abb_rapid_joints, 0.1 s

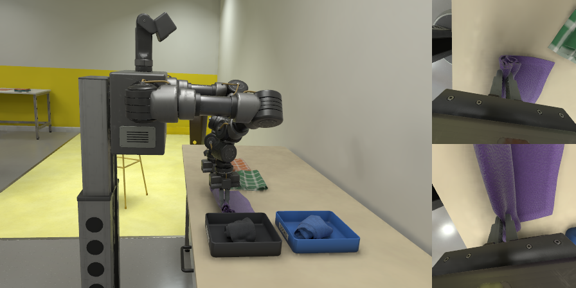R joints 91 3 -120 122 -64 -17 -70, 362 -74 865, 6 1 -100, 99 8 6, 8. L joints 92 9 -124 129 -64 -21 120, 348 125 865, 6 1 -100, 100 8 6, 9. Torso joints 778. Base. Camera 159 -1328 1385, 12 97 -22, 99 -12 5
T_ROB_R: MoveAbsJ [91.4,3.5,-120.1,122.1,-64.3,-17.3,-69.7], vmax, fine, tool0;
T_ROB_R: g_MoveTo 8.3;
T_ROB_L: MoveAbsJ [92.2,8.9,-123.8,129.2,-63.5,-21.4,120.1], vmax, fine, tool0;
T_ROB_L: g_MoveTo 9.2;
Set_torso [778.1];
Set_base [0.0,0.0,0.0];

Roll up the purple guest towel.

T_ROB_R: MoveAbsJ [91.1,6.0,-118.2,116.2,-62.6,-4.9,-77.1], vmax, fine, tool0;
T_ROB_R: g_MoveTo 4.9;
T_ROB_L: MoveAbsJ [91.9,13.5,-121.5,124.0,-60.3,-9.3,110.3], vmax, fine, tool0;
T_ROB_L: g_MoveTo 4.9;
